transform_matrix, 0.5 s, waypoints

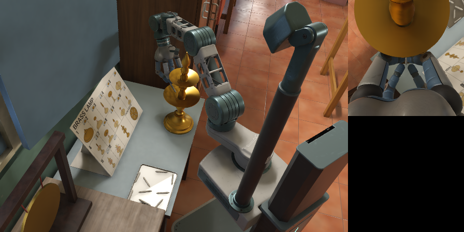R 584 32 233, -47 0 -88, 62 72 -33, 18, tips 0 -17 157, 16 0 157, 0 20 157, -18 0 157. Base. Camera -376 748 1217, 55 -43 -72, -56 -83 7
matrix: -0.631 0.615 -0.472 0.584 0.698 0.716 0.000 0.032 0.338 -0.330 -0.881 0.233; gripper: 0.018; thumb: 0.000 -0.017 0.157; index: 0.016 0.000 0.157; middle: 0.000 0.020 0.157; ring: -0.018 0.000 0.157
base: 0.000 0.000 0.000

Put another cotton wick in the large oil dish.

matrix: -0.675 0.581 -0.455 0.598 0.664 0.747 -0.032 0.056 0.321 -0.323 -0.890 0.311; gripper: 0.015; thumb: 0.000 -0.016 0.157; index: 0.017 0.000 0.157; middle: 0.000 0.018 0.157; ring: -0.017 0.000 0.158
